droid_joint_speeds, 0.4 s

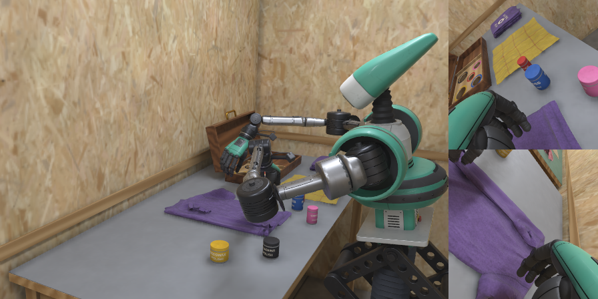R joints 90 45 -83 72 112 -61 -69, 625 -188 113, 23 -3 -97, 11 99 -1, 37, tips 15 21 124, 21 73 125, 4 73 125, -12 74 122, -27 75 109. L joints 74 32 -71 109 82 -67 -16, 408 -52 104, 0 1 -100, -4 100 1, 24, tips 15 -27 125, 21 -66 125, 4 -67 125, -12 -67 122, -27 -69 109. Torso joints 225. Base. Camera -141 1411 690, 44 -86 -26, -89 -46 2

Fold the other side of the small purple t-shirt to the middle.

[-0.09, -0.29, 0.05, -0.47, 0.02, 0.01, -0.33, 0.61, 0.000, 0.000, 0.000, 0.000, 0.000, 0.000, 0.000, 0.000, 0.000, 0.000, 0.000, 0.000, 0.000, 0.000, 0.000, 0.01, -0.38, -0.20, -0.21, -0.22, 0.12, 0.19, 0.75, 0.000, 0.000, 0.000, 0.000, 0.000, 0.000, 0.000, 0.000, 0.000, 0.000, 0.000, 0.000, 0.000, 0.000, 0.000, -0.003, 0.000, 0.000, 0.000]
